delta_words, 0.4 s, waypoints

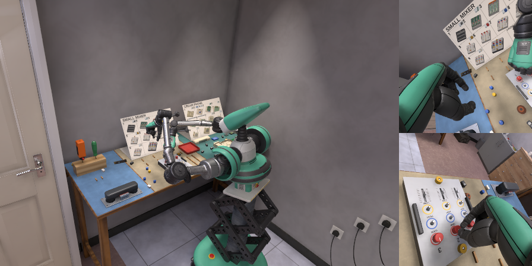R -112 996 1579, -2 100 -1, -9 -1 -100, 0, tips 15 40 124, 16 55 125, 7 43 68, -10 41 60, -22 41 53. L -199 774 1417, 0 100 0, 67 0 -75, 13, tips 16 -27 124, 15 -67 125, 6 -44 74, -10 -40 66, -21 -39 59. Base. Camera 1065, 4 45 89, 100 -8 0

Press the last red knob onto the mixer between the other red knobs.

R right 0 open 14t500487500i498512500m499500506r500498507l501498506 L right 0 open 1t500500500i500500500m500500500r500500500l500500500 B500500500
